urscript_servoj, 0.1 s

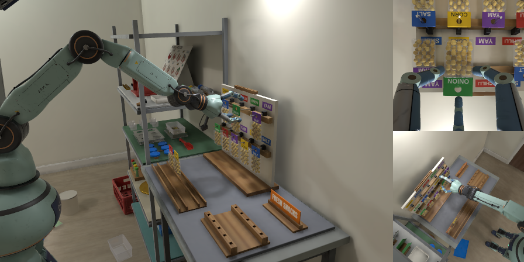R joints 6 39 85 -21 -18 -41, 796 -56 324, 93 1 -38, 18 87 47, 74, tips 0 -38 147, 32 19 146, -51 30 147. Torso joints 312. Base. Camera 224 -1073 636, 35 88 -31, 93 -38 -4
servoj([0.1046, 0.6729, 1.4909, -0.3748, -0.3125, -0.7221])
rq_move(123)
set_thumb([0.000, -0.038, 0.147])
set_index([0.032, 0.019, 0.146])
set_middle([-0.051, 0.030, 0.147])
set_torso([0.312])
set_base([0.000, 0.000, 0.0000])

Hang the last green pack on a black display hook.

servoj([0.1018, 0.6854, 1.4733, -0.3593, -0.3104, -0.7423])
rq_move(149)
set_thumb([0.000, -0.033, 0.146])
set_index([0.027, 0.013, 0.145])
